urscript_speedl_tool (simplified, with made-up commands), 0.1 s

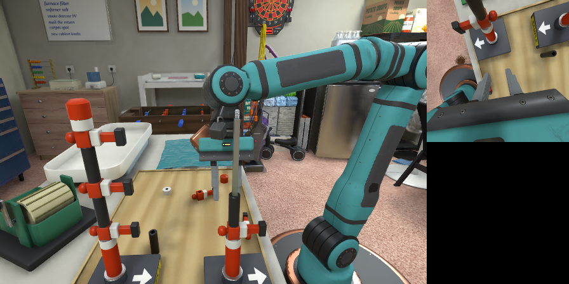R 26 272 409, 1 94 -33, -100 0 -2, 33. Camera 417, 0 35 94, 100 1 0

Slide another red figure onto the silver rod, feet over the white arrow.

speedl(in_tool([-0.094, -0.091, 0.101, -0.02, -0.02, 0.05]), a=5)
rq_move(178)
